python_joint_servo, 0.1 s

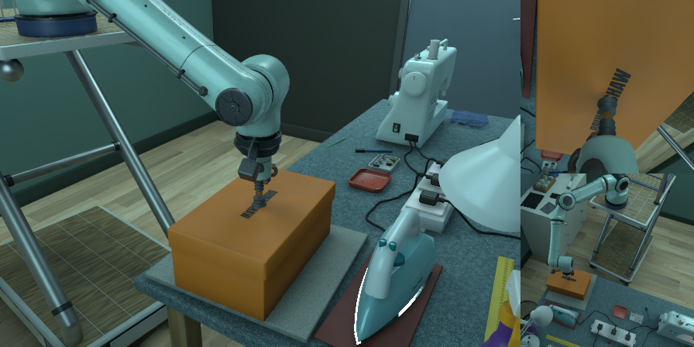R joints 29 86 46 65 116 -53 -112, 899 -79 119, 0 0 -100, -69 -73 0, 0. Camera 1312 -545 477, -60 68 -44, 75 66 0
arm.servo_j([0.513, 1.505, 0.809, 1.130, 2.026, -0.930, -1.948])
arm.gripper.move(0.000)

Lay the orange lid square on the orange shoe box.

arm.servo_j([0.510, 1.515, 0.807, 1.119, 2.025, -0.926, -1.952])
